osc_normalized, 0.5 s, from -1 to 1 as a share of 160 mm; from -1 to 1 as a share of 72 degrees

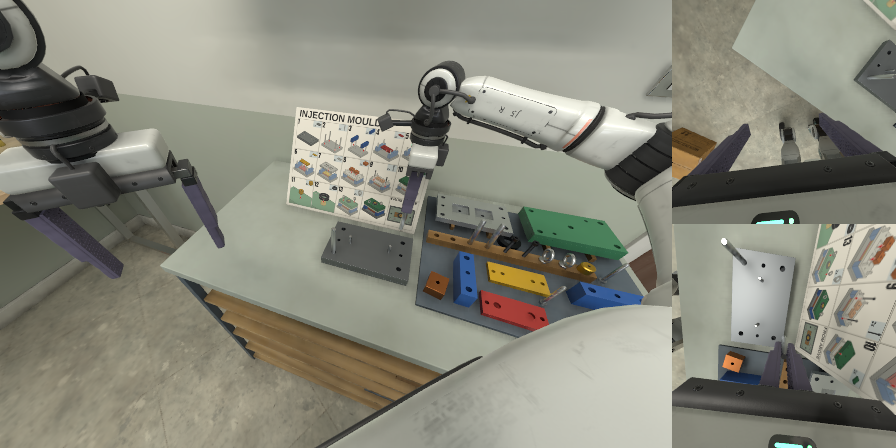R 467 -363 132, -1 0 -100, 75 -66 -1, 11. L 436 115 224, 0 0 -100, 0 -100 0, 128. Base. Camera 145 -32 488, 65 -28 -70, -39 -92 0

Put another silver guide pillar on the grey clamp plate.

[0.383, 0.621, -0.045, 0.000, 0.000, 0.000, 1.00, 0.000, 0.000, 0.000, 0.000, 0.000, 0.000, -1.00, 0.000, 0.000, 0.000]
